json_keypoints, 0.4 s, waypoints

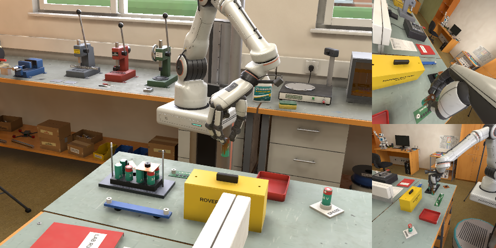R 460 377 186, -1 -1 -100, 79 -61 0, 17, tips 22 48 176, 33 85 178, 9 87 178, -14 60 79, -31 59 72. Base. Camera 1650 927 686, -81 -48 -33, -52 85 2
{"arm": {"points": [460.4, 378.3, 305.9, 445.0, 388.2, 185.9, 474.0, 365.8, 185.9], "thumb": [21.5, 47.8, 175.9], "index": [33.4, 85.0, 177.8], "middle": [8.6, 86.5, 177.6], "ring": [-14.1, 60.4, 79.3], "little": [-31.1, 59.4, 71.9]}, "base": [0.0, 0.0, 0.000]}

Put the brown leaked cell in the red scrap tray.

{"arm": {"points": [413.2, 461.6, 267.0, 401.9, 463.9, 147.1, 423.4, 460.9, 147.0], "thumb": [22.4, 61.1, 172.3], "index": [32.3, 79.0, 176.0], "middle": [8.3, 79.7, 174.8], "ring": [-14.2, 60.2, 79.4], "little": [-30.6, 59.3, 71.8]}, "base": [0.0, -0.1, 0.000]}
